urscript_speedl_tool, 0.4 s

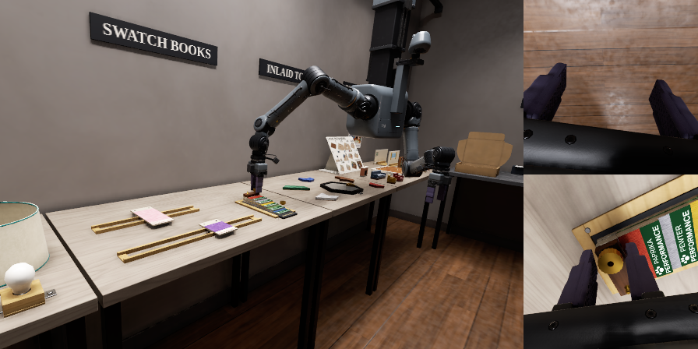R -5 321 1246, 0 100 0, 51 0 -86, 34. L 828 323 1263, 0 100 0, 83 0 55, 94. Base. Camera 382, 1 20 98, 100 -6 0

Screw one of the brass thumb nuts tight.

speedl(in_tool([0.000, 0.000, 0.000, 0.00, 0.00, -0.01]), a=5) # right
rq_move(219) # right
speedl(in_tool([0.000, 0.000, 0.000, 0.00, 0.00, 0.00]), a=5) # left
rq_move(0) # left
set_base([0.000, 0.000, 0.000])
